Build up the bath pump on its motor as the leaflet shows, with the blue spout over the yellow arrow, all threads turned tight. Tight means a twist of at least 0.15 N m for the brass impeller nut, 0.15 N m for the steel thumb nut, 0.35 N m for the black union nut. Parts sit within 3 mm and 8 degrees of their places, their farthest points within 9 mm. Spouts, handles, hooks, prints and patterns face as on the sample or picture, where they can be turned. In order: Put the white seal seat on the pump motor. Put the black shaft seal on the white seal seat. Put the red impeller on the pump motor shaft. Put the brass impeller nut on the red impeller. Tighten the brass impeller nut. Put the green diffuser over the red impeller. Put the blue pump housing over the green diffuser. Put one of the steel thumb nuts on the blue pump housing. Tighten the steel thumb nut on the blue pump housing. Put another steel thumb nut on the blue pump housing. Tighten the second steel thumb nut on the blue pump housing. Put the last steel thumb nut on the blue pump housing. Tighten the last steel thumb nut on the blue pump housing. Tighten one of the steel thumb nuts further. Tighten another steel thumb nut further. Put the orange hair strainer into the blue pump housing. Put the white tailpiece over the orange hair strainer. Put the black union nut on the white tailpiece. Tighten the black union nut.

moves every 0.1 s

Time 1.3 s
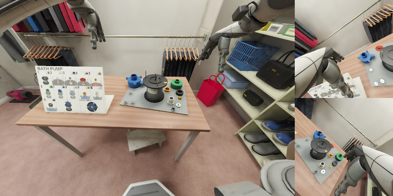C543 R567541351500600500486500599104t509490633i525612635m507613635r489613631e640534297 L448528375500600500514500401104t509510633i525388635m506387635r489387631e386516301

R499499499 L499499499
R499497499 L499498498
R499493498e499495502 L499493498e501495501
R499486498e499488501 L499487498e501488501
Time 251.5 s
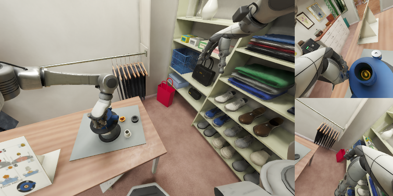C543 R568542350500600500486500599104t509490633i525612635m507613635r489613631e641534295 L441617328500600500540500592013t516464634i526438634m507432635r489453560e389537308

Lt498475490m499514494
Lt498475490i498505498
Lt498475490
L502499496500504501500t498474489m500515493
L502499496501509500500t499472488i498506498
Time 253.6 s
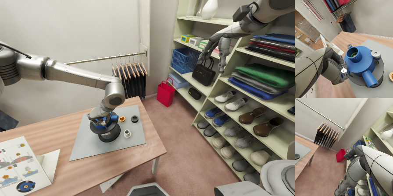C543 R567542350500600500486500599104t509490633i525612635m507613635r489613631e640534295 L442616328500600500599500511012t516463633i525438634m506431635r489453560e397525311

Lt502476490i498510496m500514494
L498499494500498500500t501492498i499503499m500505499
L498499494500496500500t500501500i500499500m499500500
L498499494500494500500m500499500
L498499494501489500500t500500499i499499500
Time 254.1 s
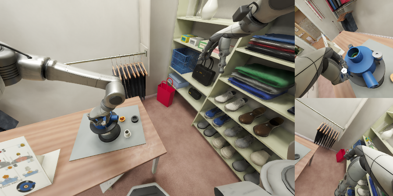C543 R567542350500600500486500599104t509490633i525612635m507613635r489613631e640534295 L442616328500600500599500514015t516465634i526436634m505430636r489453560e397525311

L498499494501474500500t500500499i499499500m501499500
L498499496501459500500t500501499i499499499m500497500e495512500
L498500498500451499500t499505500i499495500m500495500r500501503e491514498
L498500499500449499500t499505500i499493500m500496500r500503506
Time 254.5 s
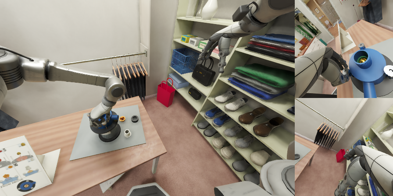C543 R567542350500600500486500599104t509490633i525612635m507613635r489613631e640534296 L441616327500600500580500560023t515469633i526432634m506427635r489453561e395529311

L498500499500449500500t499505501i499492501m501499500r500503507
L498500499500450500500t500502501i500497501r500502507
L498499500501450500500r500501505
L498499499501450500500t500499500e474507482
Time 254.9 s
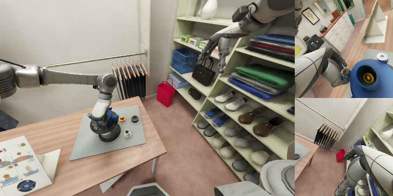C543 R567542350500600500486500599104t509490633i525612635m507613635r489613631e640534296 L441616327500600500521500598031t515473634i525426636m507426635r489457569e387535307

L498500499501449500500r500500502
L498500499501449500500
L498500498501450499500
L498499498501453499500
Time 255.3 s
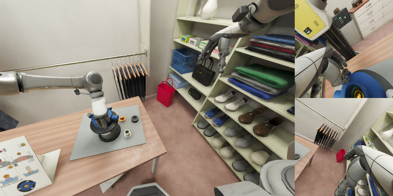C543 R567542350500600500486500599104t509490633i525612635m507613635r489613631e640534296 L441616327499600500460500592030t515472634i525426636m507426635r489457571e375537297

L498499499500469499500
L499499499500487499500
hold
hold
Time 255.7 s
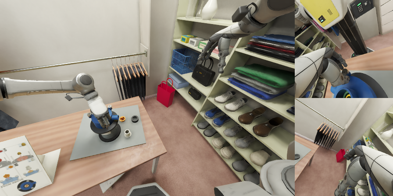C543 R567542350500600500486500599104t509490633i525612635m507613635r489613631e640534296 L441616327500600500430500571030t515472634i525426636m507426635r489457571e371537292

hold
hold
L499500499
L499500499
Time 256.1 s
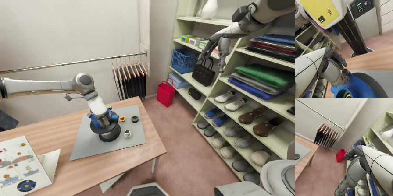C543 R567542350500600500486500599104t509490633i525612635m507613635r489613631e640534296 L441616327500600500430500571030t515472634i525426636m507426635r489457571e370537291

hold
hold
L499499499500501500500t501497500i500504500m500504500
L498499499500503500500t501495500i500506500m500505500
L499499499500506500500i500506500m500505500
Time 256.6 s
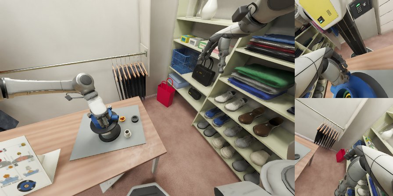C543 R567542350500600500486500599104t509490633i525612635m507613635r489613631e640534296 L441616327500600500432500573023t515469634i525430636m507430636r489457571e370537292

L500500499500511500500t501496500i500506500m500505500e509498510
L500500499500525501500t501496500m500500499
L500500499501540501500t500494499i500504499m500504499
L500500500500548500500t502479493i499509496m499510495r500500498
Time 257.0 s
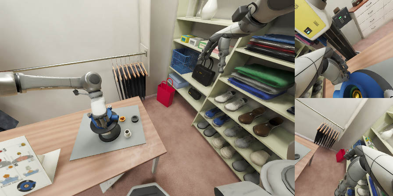C543 R567542350500600500486500599104t509490633i525612635m507613635r489613631e640534296 L441616327500600501468499595017t516467634i525435635m507431635r489457571e376537298

L501499500500549500500t504465484i497516493m499518492r500500497
L501499499500543501500t505459479i497519491m499521489r500500497
L501498498500535501500t505460479m499521490r500500497e525493518
L501498497500526501500t505460479i497520491m499522489r500500497
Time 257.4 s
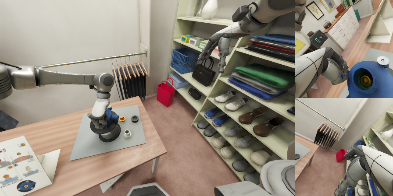C543 R567542350500600500486500599104t509490633i525612635m507613635r489613631e640534296 L441617328501600500523500597013t516464634i526437634m506432635r489456567e387535306

L501498497500518501500t505461479i496518492r500500497
L501498497500512501500t504463482i496516494m499521491r500500497
L500498497500509500500t503467484i496514494m498518492r500499497
Lt503470487i497513495m498517493r500499497
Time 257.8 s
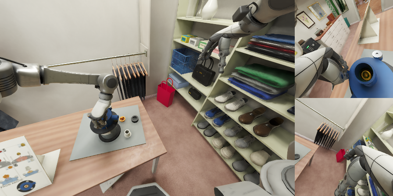C543 R567542350500600500486500599104t509490633i525612635m507613635r489613631e640534295 L441617328500600500539500592013t516464634i526438634m506433635r489456564e390533308

Lt502473489i497511496m500514494r500499497
Lt502475490i497509496m499513494r500499498
L501499497500500500500t502477491i498508497m500512495r500499498
L501499497500501500500t501479492r500498499
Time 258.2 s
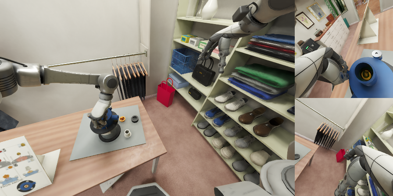C543 R567542350500600500486500599104t509490633i525612635m507613635r489613631e640534295 L441617328500600500540500592014t516465634i525437635m506433635r489455561e390533308

L501499497500504500500t502475490i498510496m500513494
L501499498500509500500t502470488i497513495m499515493
L501499498500520500500t503467486i497514495m499517493
L501498498500530500500t503466485i498515494m499518492
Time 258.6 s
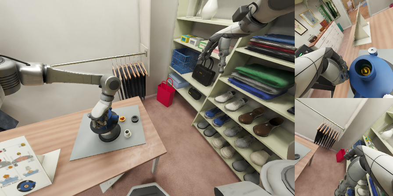C543 R567542350500600500486500599104t509490633i525612635m507613635r489613631e640534296 L441617328500600500558500582014t516465633i525437635m506433635r489453560e392533310

L501498497500539500500t503465484
L501499497500543500500t503466485
L501499497500541500500t503467485i497513494m500517492e512487504
L501498497501535500500t502469486i497513495m500516492
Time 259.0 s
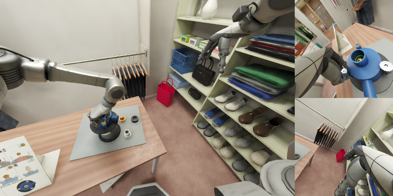C543 R567542350500600500486500599104t509490633i525612635m507613635r489613631e640534296 L441617328500600500593500538013t516465633i526438634m507433635r489453560e396528311

L500498497501526500500t502470487i497512495
L500498497500518500500t502471488m499515493
L500499497500512500500t502471488i497512495
L499499497500509500500t502472488
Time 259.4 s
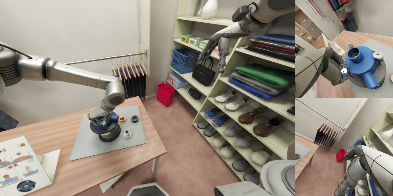C543 R567542350500600500486500599104t509490633i525612635m507613635r489613631e640534296 L441617328500600500599500514014t516465633i525437635m507432635r489453560e398525311

Lt502472489
Lt502472489
Lt502472488
Lt501472488
Lt501478492i499509497m499511495
L499498496500498499500t500492498i500503499m500504499
L499498495500497499500t500501500i500499500m501500500
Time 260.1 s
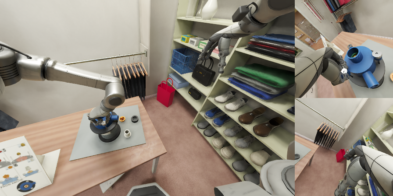C543 R567542350500600500486500599104t509490633i525612635m507613635r489613631e640534296 L441617328500600500599500512015t516465634i526437635m507432635r489453560e397525311

L499499495500494500500m500499500
L500499496500489500500i499499500
L500499497500474500500t500500499m499499500
L499500497500459499500t500502500i499498500m500497500
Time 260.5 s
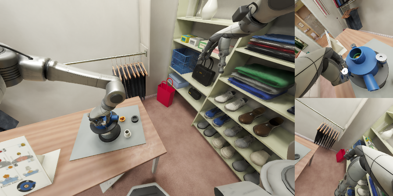C543 R567542350500600500486500599104t509490633i525612635m507613635r489613631e640534296 L441616327499600500595500530019t516467634i526434635m507430636r489453560e397527312

L498500498500451499500t499506500i499494500m500495500r500501503
L498500498500450499500i500492500m500496500r500501506e487514495
L499500498500450499500i500493500m500499500
L499500499500451500500t500501501i501497500r500501506
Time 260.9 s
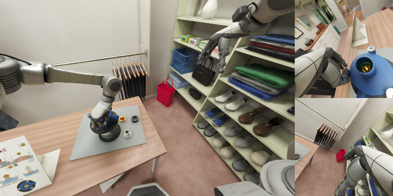C543 R567542350500600500486500599104t509490633i525612635m507613635r489613631e640534296 L441616327500600500553500585030t515473634i525426635m507426636r489454565e392533310

L498499499500451500500i501500500r500502505
L498499499501450499500t500499500r500502504
L498500498501450499500i500501500e471507478
L499500498500450499500r500500501
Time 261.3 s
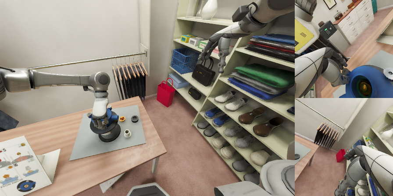C543 R567542350500600500486500599104t509490633i525612635m507613635r489613631e640534296 L441616327499600500484500599029t515472634i526426635m507427636r489456570e381537302

L499500498500451499500r500500501
L499500498501453499500
L499499498501470499500
hold
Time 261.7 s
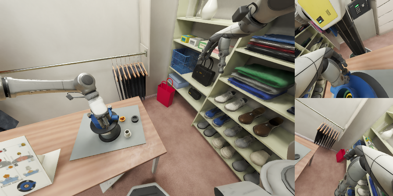C543 R567542350500600500486500599104t509490633i525612635m507613635r489613631e641534296 L441616327499600500431500572029t515472634i526427635m507427636r489456571e371538292

L500499499501498499500
hold
hold
L499500498500502500500t500499500i500501500m500502500
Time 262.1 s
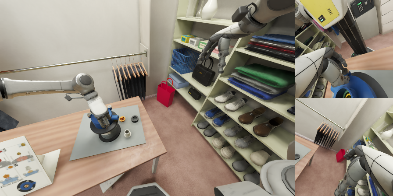C543 R567542350500600500486500599104t509490633i525612635m507613635r489613631e640534296 L441616327500600500430500571029t515472634i526427635m507427636r489456571e370538291

L499500498500504500500t501496500i500505500m500506500
L499499499500506500500t501493501
L500499499500511500500t501496500i500505500m500506499
L500499499500525500500t501496500i500505500m500500499e518497519
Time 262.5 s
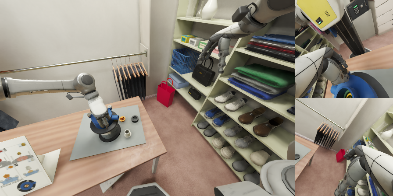C543 R567542350500600500486500599104t509490633i525612635m507613635r489613631e640534296 L441616327500600500436500577020t516467635i526431635m507431636r489456571e372538293

L500500500500540500500t501493498i499503499m500505498
L500499500500548500500t503475491i498510496m499512495r500500497
L501499500500549501500t505462482i497516493m499520491
L501499499500543501500t505458478i497519492m499522489r500500497
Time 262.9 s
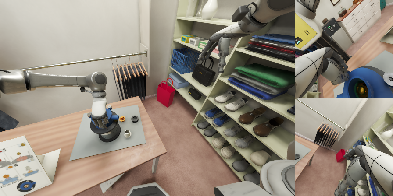C543 R567542350500600500486500599104t509490633i525612635m507613635r489613631e640534296 L441617327501600500493500600014t516464633i525436634m506432635r489456569e382536303

L501498498500535501500t505459479m499522489r500500497
L501498497500526501500t505460479r500500497
L501498497500519501500t505460479r500500497
L502498497500513500500t504461480i498517493m502520490r500499497
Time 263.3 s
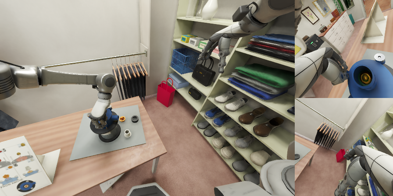C543 R567542350500600500486500599104t509490633i525612635m507613635r489613631e640534295 L441616327500600500532500595012t516463633i524436634m503434635r489456566e389535307

L502498497500509500500t504463482i498516494m503519491r500499497
L502498496500505500500t503465483i498515494m503518491r500499497
Lt502467484i498514494m501518491r500499497
L501499497t502469486i499512495m500517492
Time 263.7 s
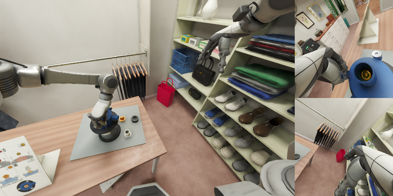C543 R567542350500600500486500599104t509490633i525612635m507613635r489613631e640534295 L441616327500600500540500592014t516464634i524436634m507433635r489455562e390534308

Lt501471488i499511496m499516493r500499498
L501499497500503500500t501472488i499510496m498515493r500499499
L501499497500518500500t501473489i498509497m499514494e509493505
L501499497500535500500t501474490m499514494
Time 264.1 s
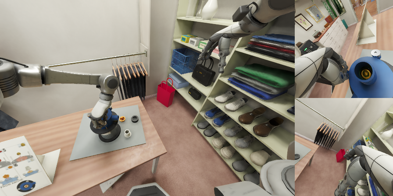C543 R567542350500600500486500599104t509490633i525612635m507613635r489613631e641534296 L441617328500600500548500588014t516464633i525436634m506433635r489454560e391533309

L502499497500545500500t501472488i498510496m500515493
L501499497500546500500t501470488i499511496m499516493
L501499496500541500500t501469487
L501498496500535500500t502467485i498513495m499517492
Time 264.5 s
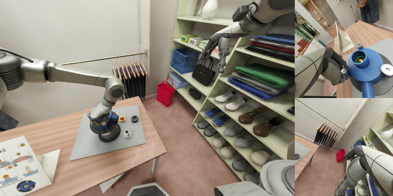C543 R567542350500600500486500599104t509490633i525612635m507613635r489613631e640534295 L441616328500600500590500544014t516464634i526436634m507433635r489454560e396529311

L500499496500527500500t502467485
L500499496500519500500t501468486i497512495
L499498496500513500500t501468486
L499499496500509500500t501468486
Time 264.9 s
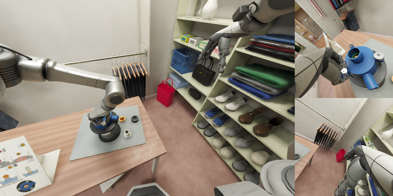C543 R567542350500600500486500599104t509490633i525612635m507613635r489613631e640534295 L441616328500600500599500516014t516464633i525436634m507433635r489454560e397526311

L499499496500506500500t501468486
Lt501468486e501496500
Lt501468486i498513495
Lt501468486
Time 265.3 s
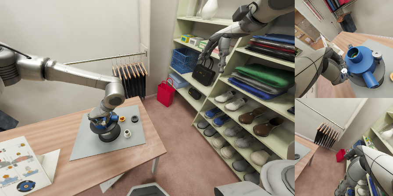C543 R567542350500600500486500599104t509490633i525612635m507613635r489613631e640534295 L441616328500600500599500512014t516464633i525436634m507433635r489454560e397525311

Lt500475490i499510496m499513494
L499499495500499500500t500491498i499503499m500505499
L499499495500497500500t500501500i500499500m500499500
L499499495500494500500
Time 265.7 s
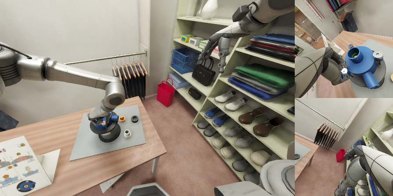C543 R567542350500600500486500599104t509490633i525612635m507613635r489613631e640534295 L441616327499600500599500515017t516466634i526434635m507431636r489454560e397525311

L499499496500490499500i500499500
L499499496500475499500t500500499m500499500
L498500497500460499500t500502500i499498500m500497500
L499500498500452500500t499505500i499494500m500495500r500501503
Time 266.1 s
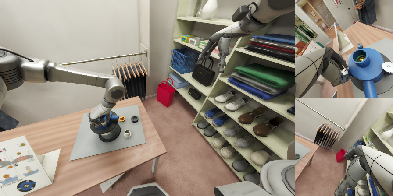C543 R567542350500600500486500599104t509490633i525612635m507613635r489613631e640534296 L441616327500600500584500554022t515469634i525432635m507429636r489454560e396529312

L499500499500450500500t499505500i499492500m500496500r500502506
L499500499500450500500i500494500r500503507e485512493
L498500499500451499500t500501500i501499500r500502507
L498499498500451499500i501501501r500501505
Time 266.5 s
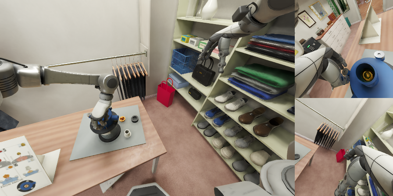C543 R567542350500600500486500599104t509490633i525612635m507613635r489613631e640534296 L441616327499600500529500596031t515473634i525426635m507426636r489457568e390534309

L498499498501451499500
L498500498501450499500r500500502
L498500499500450499500
L499500499500450499500e470502472
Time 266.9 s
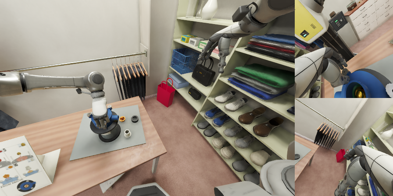C543 R567542350500600500486500599104t509490633i525612635m507613635r489613631e640534296 L441616327499600500460500591030t515472634i526427636m507426636r489457571e378538300

L499500498501453499500
L499499498501469499500
hold
hold
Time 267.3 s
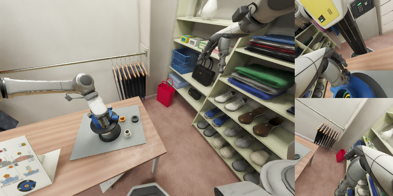C543 R567542350500600500486500599104t509490633i525612635m507613635r489613631e641534296 L441616327500600500430500571030t515472634i526427636m507426636r489457571e371537292

hold
hold
L499499498500501500500i500503500m500503500
L499499498500503500500t501496501i500506500m500506500
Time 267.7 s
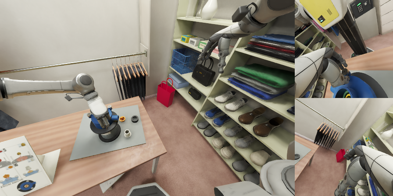C543 R567542350500600500486500599104t509490633i525612635m507613635r489613631e640534296 L441616327500600500430500572028t515472634i526428636m507428636r489457571e370537291

L499499499500506500500t501493501i500506500
L499500499500511500500t501496500i500507499m500506499
L500500500500526500500t501495500m500501500
L500500500500540500500t501491498i499505499m499506498
